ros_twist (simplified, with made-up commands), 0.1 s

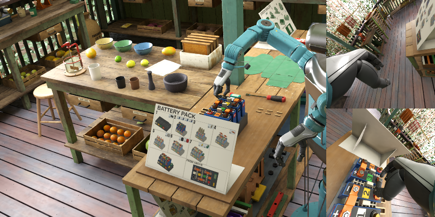R 507 -242 1075, 0 0 -100, 86 51 0, 7, tips 17 31 106, 18 63 108, 7 44 74. L 449 431 1195, 0 0 -100, -100 -1 0, 43, tips 15 -18 125, 21 -76 126, 5 -76 126. Base. Camera 882 1382 2036, -4 -86 -51, -98 12 -12

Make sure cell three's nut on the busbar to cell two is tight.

right_twist: {linear: {x: 0.039, y: -0.004, z: 0.001}, angular: {x: 0.01, y: -0.03, z: -1.21}}
right_gripper: {position: 0.008}
right_thumb: {thumb_x: 0.000, thumb_y: 0.000, thumb_z: 0.000}
right_index: {index_x: 0.000, index_y: 0.000, index_z: 0.000}
right_middle: {middle_x: 0.000, middle_y: 0.000, middle_z: 0.000}
left_twist: {linear: {x: 0.000, y: 0.000, z: 0.000}, angular: {x: 0.00, y: 0.00, z: 0.00}}
left_gripper: {position: 0.043}
left_thumb: {thumb_x: 0.000, thumb_y: 0.000, thumb_z: 0.000}
left_index: {index_x: 0.000, index_y: 0.000, index_z: 0.000}
left_middle: {middle_x: 0.000, middle_y: 0.000, middle_z: 0.000}
cmd_vel: {linear: {x: 0.000, y: 0.000}, angular: {z: 0.00}}
